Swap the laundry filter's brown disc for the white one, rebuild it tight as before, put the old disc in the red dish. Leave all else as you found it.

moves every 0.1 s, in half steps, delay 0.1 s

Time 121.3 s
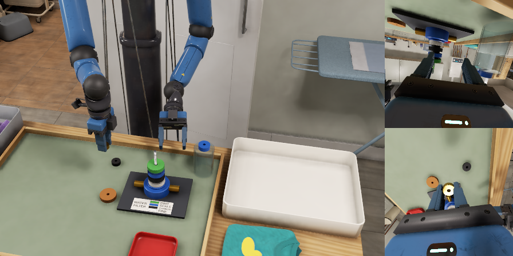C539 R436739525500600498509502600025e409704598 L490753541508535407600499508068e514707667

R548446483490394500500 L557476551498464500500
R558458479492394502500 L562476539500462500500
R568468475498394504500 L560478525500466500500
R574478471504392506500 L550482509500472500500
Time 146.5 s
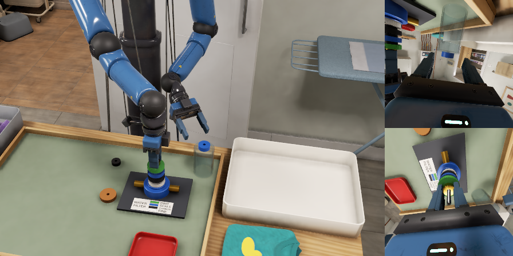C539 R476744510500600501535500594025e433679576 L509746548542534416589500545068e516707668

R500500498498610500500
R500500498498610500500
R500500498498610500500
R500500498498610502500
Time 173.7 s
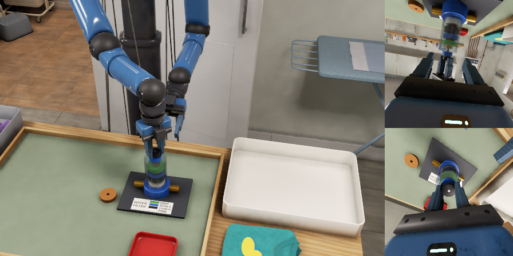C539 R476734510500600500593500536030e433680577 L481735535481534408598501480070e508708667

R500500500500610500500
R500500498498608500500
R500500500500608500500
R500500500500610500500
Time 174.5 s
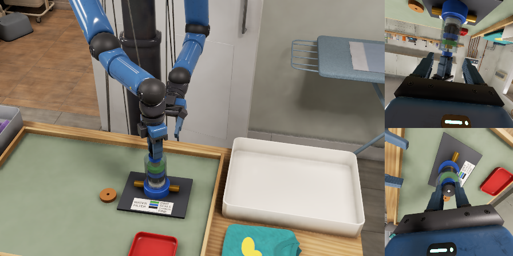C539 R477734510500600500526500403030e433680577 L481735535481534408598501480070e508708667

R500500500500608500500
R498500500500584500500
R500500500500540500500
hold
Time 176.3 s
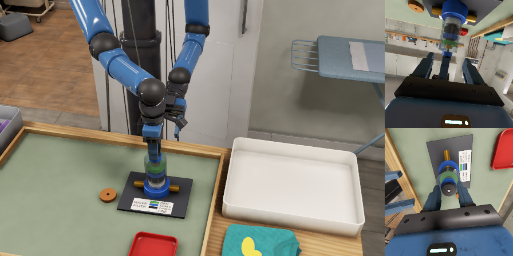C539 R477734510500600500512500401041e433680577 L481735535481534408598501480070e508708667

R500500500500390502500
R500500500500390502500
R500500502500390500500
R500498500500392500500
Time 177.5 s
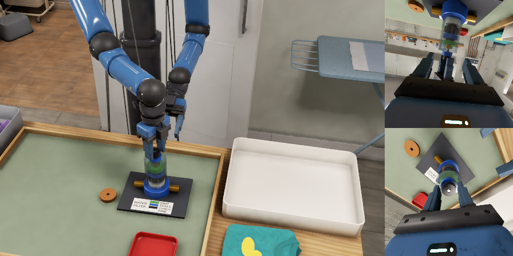C539 R477734510500600500548500587041e433680577 L481735535481534408598501480070e508708667

R500500500500392500500
R500500500500392500500
R500500500500390500500
R500498500500390500500
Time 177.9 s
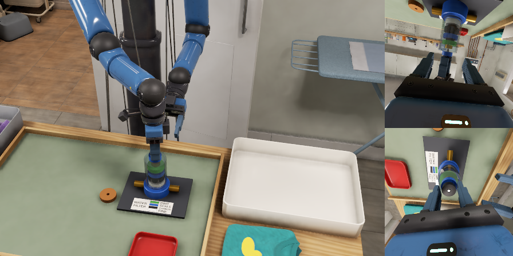C539 R477734510500600500468500595041e433679576 L481735535481534408598501480070e508708667

R500498500500392500500
R500498500500390500500
R500500500500390500500
R500500502500416500500
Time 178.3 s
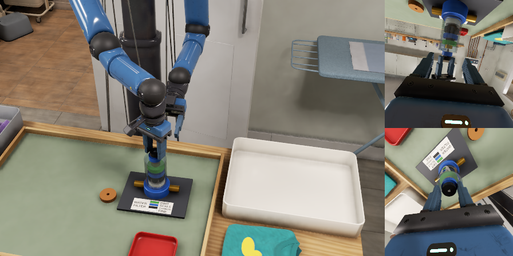C539 R477734510500600500408500539041e433679576 L481735535481534408598501480070e508708667

R500500502500462500500
hold
hold
R500498500500500500460
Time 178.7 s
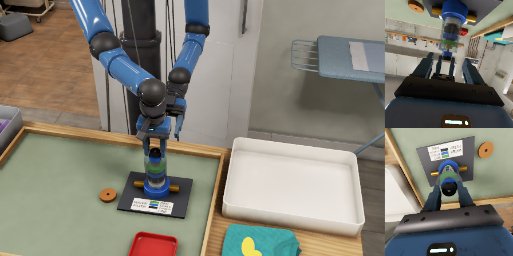C539 R477734510500600500401500513041e433679577 L481735535481534408598501480070e508708667

hold
hold
R498500500
hold
R500500500
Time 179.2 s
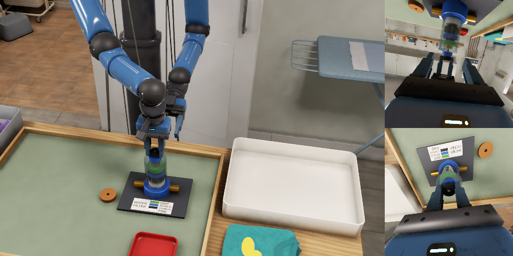C539 R476734510500600500401500513031e433679577 L481735535481534408598501480070e508708667

R500500500500508500500
R500500500498546500500
R500500500498588500500
R500500500500606500500
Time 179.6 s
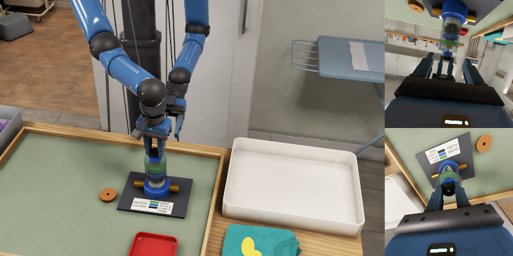C539 R477734510500600500411500546031e433680577 L481735535481534408598501480070e508708667

R500500500500608498500
R500500500498608500500
R500500500498608500500
R500500500498610500500
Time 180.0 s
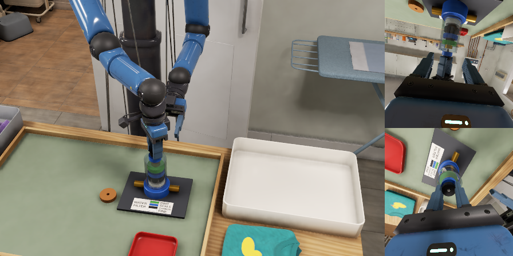C539 R477734510500600500474500596031e433679577 L481735535481534408598501480070e508708667

R500500500498610500500
R500500500498610500500
R500500500498610500500
R500500500498608500500
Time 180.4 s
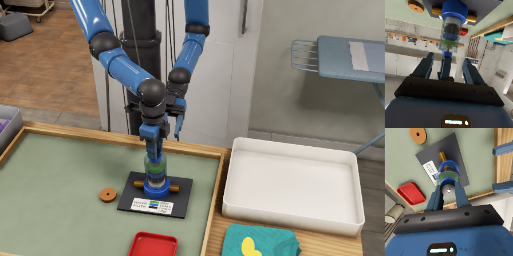C539 R477734510500600501555499584031e433679576 L481735535481534408598501480070e508708667

R500500500498608500500
R500500500498610500500
R500500500498610500500
R500500500500608500500
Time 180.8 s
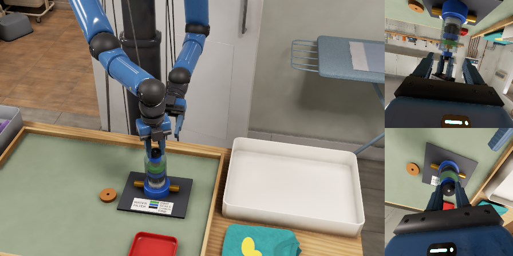C539 R477734510501600500599499516031e433680577 L481735535481534408598501480070e508708667

R500500500500608502500
R500500500500610502500
R500500500500610500500
R500500500500610500500
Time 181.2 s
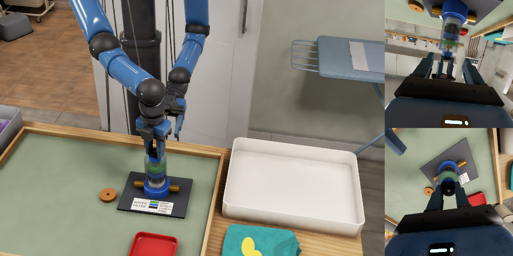C539 R476734510501600500578500437031e433680577 L481735535481534408598501480070e508708667

R500500500500610502500
R500500500500608500500
R500500500500608500500
R500500500500610500500
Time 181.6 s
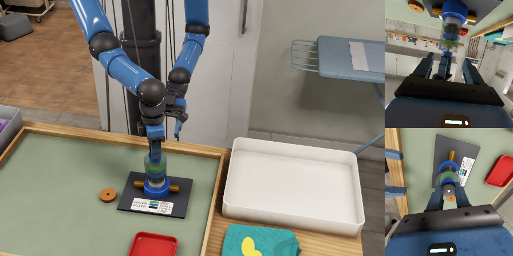C539 R476734510500600500506500400031e433680577 L481735535481534408598501480070e508708667

R500500500500602500500
R500500500500562500500
R500500500500522500500
hold
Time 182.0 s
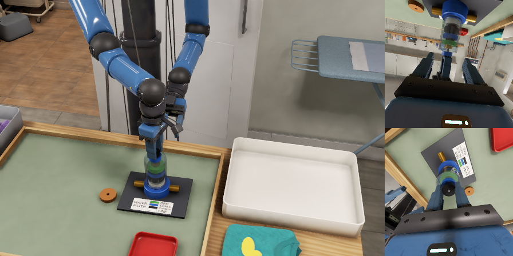C539 R476734510500600500458500409031e433680577 L481735535481534408598501480070e508708667

hold
R500500500500500500510
hold
hold
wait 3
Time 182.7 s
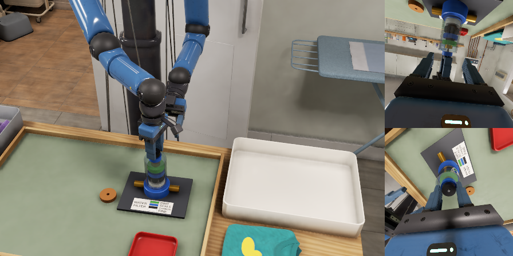C539 R476734510500600500458500409041e433680577 L481735535481534408598501480070e508708667

R500500500500492500500
R500500500500452500500
R500498500500412500500
R500498500500396500500
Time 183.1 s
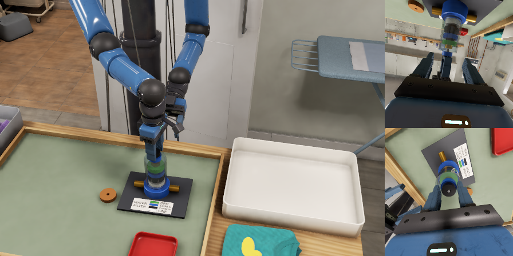C539 R476735510500600500482500402041e433680577 L481735535481534408598501480070e508708667

R500500500500392500500
R500500500500390500500
R500500500500390500500
R500500500500392500500
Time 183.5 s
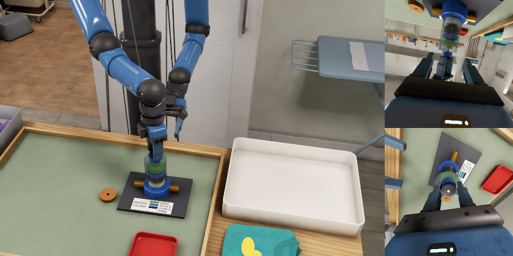C539 R477735509500600500560500420041e433680577 L481735535481534408598501480070e508708667

R500500502500392500500
R498498502500390500500
R500498500500390502500
R500500500500392502500
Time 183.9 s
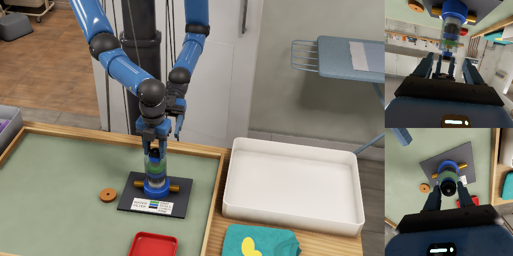C539 R476734510500600500600500491041e433680577 L481735535481534408598501480070e508708667

R500500500500392500500
R500500500500390500500
R500500500500392500500
R500498500500392500500
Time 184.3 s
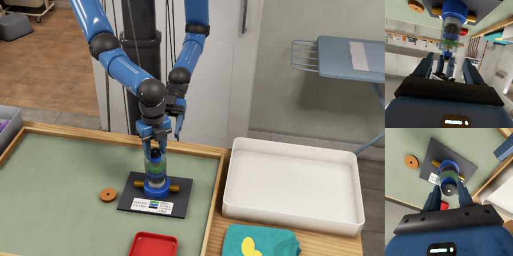C539 R477735510500600500573500568041e433680577 L481735535481534408598501480070e508708667

R500498500500390502500
R500500500500390502500
R500500502500390500500
R500498500500392500500
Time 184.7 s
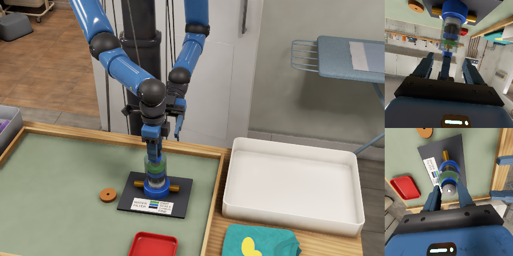C539 R477735509500600500499500600041e433680577 L481735535481534408598501480070e508708667

R500500500500392500500
R500500500500390500500
R498500502500390500500
R500500500500392500500
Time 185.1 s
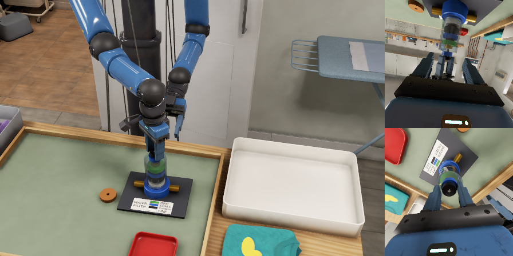C539 R477735509500600500425500566041e433680577 L481735535481534408598501480070e508708667

R500500500500400500500
R500498500500438500500
R500498500500478500500
hold
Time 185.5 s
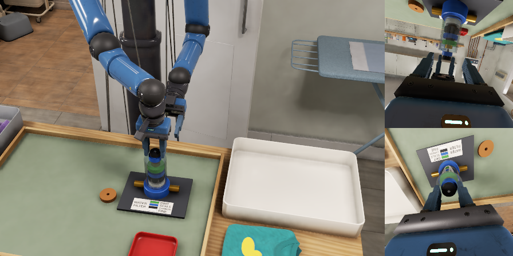C539 R476734509500600500401500513041e433680577 L481735535481534408598501480070e508708667

hold
R500500502500500500460
hold
hold
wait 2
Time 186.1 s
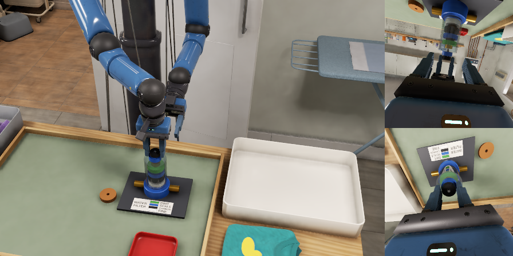C539 R476734510500600500401500512029e433680577 L481735535481534408598501480070e508708667

hold
R500500500500508500500
R500500500500548500500
R500500500500588500500
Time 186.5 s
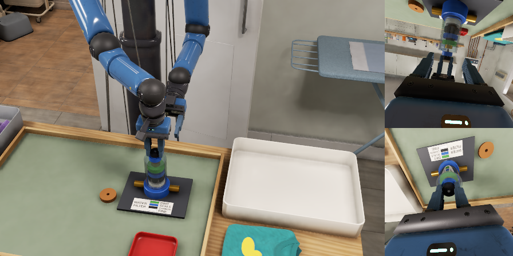C539 R476734510500600500402500520029e433680577 L481735535481534408598501480070e508708667

R500500500500606500500
R500500500500608500500
R500500500500608500500
R500500500500610500500
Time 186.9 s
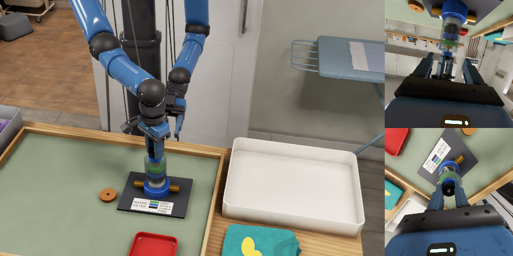C539 R476735510500600500445500584029e433680577 L481735535481534408598501480070e508708667

R500500500500610500500
R500500500500610500500
R500500500500608500500
R500500500500608500500
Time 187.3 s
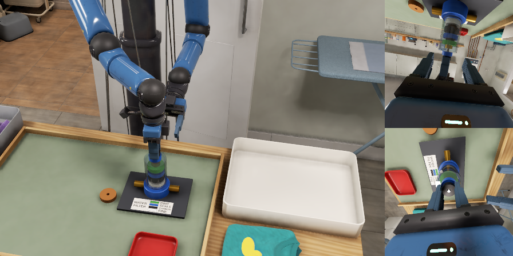C539 R476735510500600500526500597029e433680577 L481735535481534408598501480070e508708667

R500500500500610500500
R500500500500610500500
R500500500500610500500
R500500500500608500500
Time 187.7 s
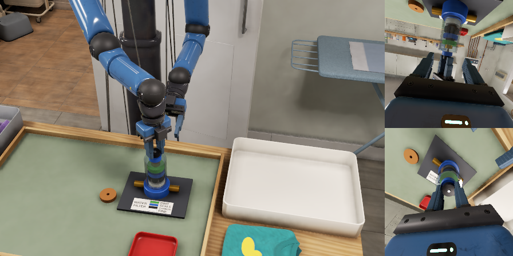C539 R476735510500600500589500545029e433680577 L481735535481534408598501480070e508708667

R500500500500608500500
R500500500500610500500
R500500500500610500500
R500500500500610500500
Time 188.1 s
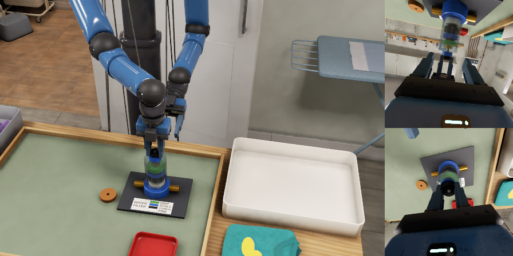C539 R477735510500600500593500464029e433680577 L481735535481534408598501480070e508708667

R500500500500608500500
R500500500500608500500
R500500500500610500500
R500500500500610500500
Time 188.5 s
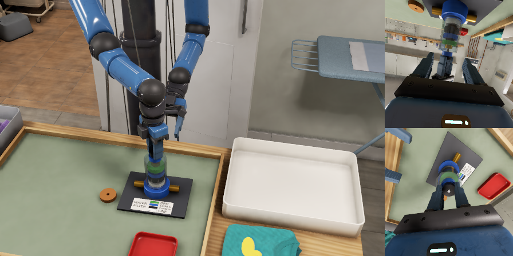C539 R477735510500600500536500407029e433680577 L481735535481534408598501480070e508708667

R500500500500610500500
R500500500500602500500
R500500500500562500500
R500500500500520500500
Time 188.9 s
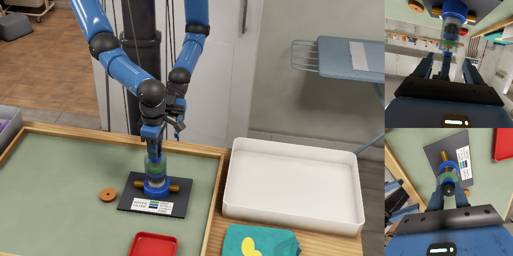C539 R477735510500600500461500408029e433680577 L481735535481534408598501480070e508708667

hold
hold
R500500500500500500512
hold
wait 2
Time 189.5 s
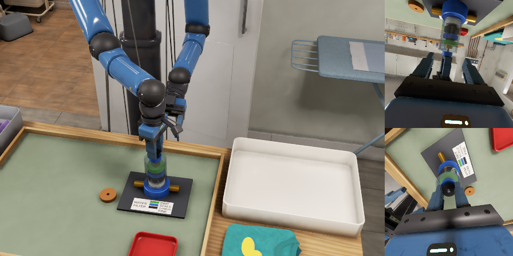C539 R477735510500600500458500409030e433680577 L481735535481534408598501480070e508708667

hold
hold
R500500500500476500500
R500500500500432500500
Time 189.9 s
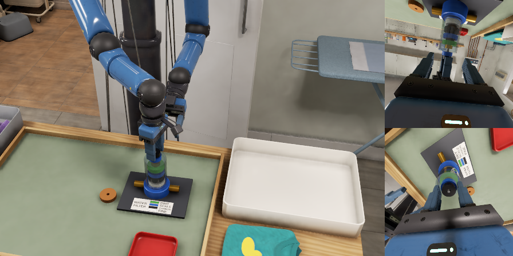C539 R477735510500600500460500408041e433680577 L481735535481534408598501480070e508708667

R500498502500402500500
R500498502500394500500
R500500500500392500500
R500500500500392500500
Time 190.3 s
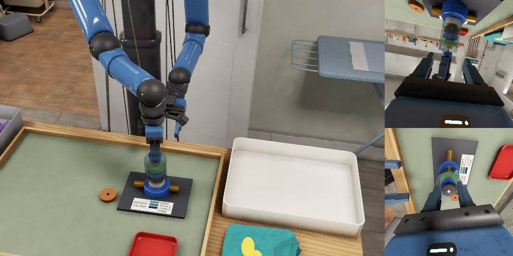C539 R477735510500600500532500405041e433680577 L481735535481534408598501480070e508708667

R498500500500394500500
R498500500500394500500
R500500500500392500500
R500498500500392500500
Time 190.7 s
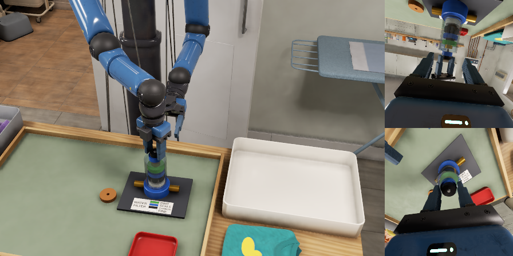C539 R476735510500600500591500458041e433680577 L481735535481534408598501480070e508708667

R500498500500392500500
R500500500500394500500
R500500502500394500500
R500498502500392500500
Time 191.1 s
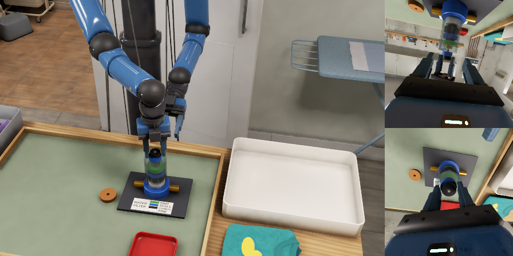C539 R476735510500600500592500539041e433680577 L481735535481534408598501480070e508708667

R500500500500392502500
R500500500500392502500
R500500500500394500500
R500500500500392500500
